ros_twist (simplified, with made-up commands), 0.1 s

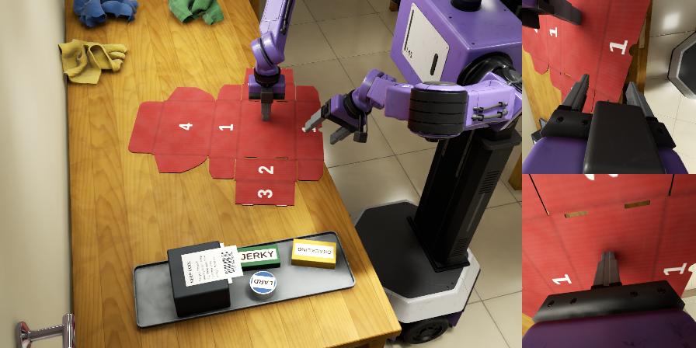R 490 -123 15, 2 0 -100, -98 21 -2, 0. L 376 20 55, 48 -32 -82, -82 18 -54, 70. Base. Camera 772 1020 1028, -16 -67 -73, -97 23 0

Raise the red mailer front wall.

right_twist: {linear: {x: -0.011, y: 0.001, z: 0.001}, angular: {x: 0.00, y: 0.00, z: 0.00}}
right_gripper: {position: 0.000}
left_twist: {linear: {x: 0.000, y: 0.000, z: 0.000}, angular: {x: 0.00, y: 0.00, z: 0.00}}
left_gripper: {position: 0.070}
cmd_vel: {linear: {x: 0.000, y: 0.000}, angular: {z: 0.00}}
